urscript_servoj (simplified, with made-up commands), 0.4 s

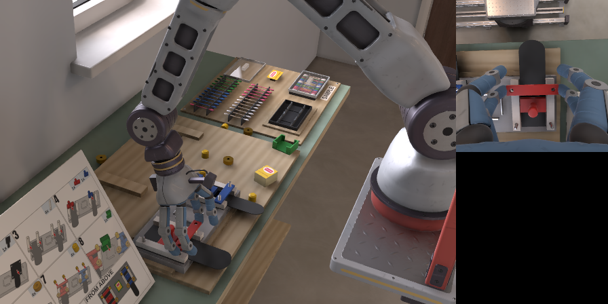R joints -19 45 114 10 41 -79, 633 164 78, -37 -1 -93, 1 100 -1, 77, tips 18 -47 147, 18 47 146, -18 50 146, -18 -50 146. Torso joints 462. Camera 245 1003 899, 30 -77 -56, -91 -40 6
servoj([-0.3380, 0.7941, 1.9956, 0.1798, 0.7215, -1.3809])
rq_move(98)
set_thumb([0.018, -0.047, 0.147])
set_index([0.018, 0.047, 0.146])
set_middle([-0.018, 0.050, 0.146])
set_ring([-0.018, -0.050, 0.146])
set_torso([0.462])

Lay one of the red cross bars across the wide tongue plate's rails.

servoj([-0.3380, 0.8174, 1.9899, 0.1836, 0.7037, -1.3860])
set_middle([-0.018, 0.017, 0.142])
set_ring([-0.018, -0.017, 0.142])
